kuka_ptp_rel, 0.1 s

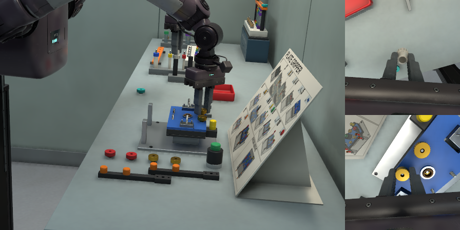R joints 121 -2 -136 74 -51 42 -148, 565 -17 84, 0 1 -100, -70 -72 0, 23. L joints 147 53 -136 110 -82 30 116, 441 305 183, 0 0 -100, -35 -94 0, 17. Torso joints 678. Base. Camera 653 -1411 525, -12 94 -32, 99 14 6

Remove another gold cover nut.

R: PTP_REL {A1 -0.03, A2 -0.03, A3 -0.03, A4 -0.07, A5 0.01, A6 0.04, A7 -0.02}
R: GRIP(33.4)
L: PTP_REL {A1 -0.03, A2 -0.03, A3 -0.01, A4 -0.06, A5 0.01, A6 0.01, A7 -0.03}
L: GRIP(0.0)
